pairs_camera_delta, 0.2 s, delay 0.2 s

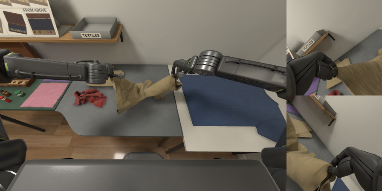R 168 -116 521, -6 42 91, -28 -88 39, 0, tips 13 32 104, 18 45 106, 8 45 106, -10 38 102, -23 72 92. L -175 -110 536, -3 34 94, 15 93 -33, 0, tips 13 -40 103, 17 -50 107, 4 -35 102, -10 -38 103, -24 -40 92. Base. Head 0 54. Camera 636, 0 -58 -81

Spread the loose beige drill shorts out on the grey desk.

R: position x=+0 y=+0 z=-1 thumb thumb_x=+4 thumb_y=+33 thumb_z=-20 index index_x=-2 index_y=-21 index_z=-10 middle middle_x=-3 middle_y=-12 middle_z=-6 ring ring_x=+0 ring_y=+0 ring_z=+0 little little_x=+0 little_y=-1 little_z=+0 | L: position x=-8 y=-14 z=-22 rotation rx=+4.1 ry=+1.0 rz=+2.8 thumb thumb_x=+5 thumb_y=-29 thumb_z=-19 index index_x=+0 index_y=+24 index_z=-11 middle middle_x=+1 middle_y=+3 middle_z=-1 ring ring_x=+0 ring_y=+0 ring_z=+0 little little_x=+0 little_y=-1 little_z=+0 | base forward=+0 left=+0 turn_left=+0.0
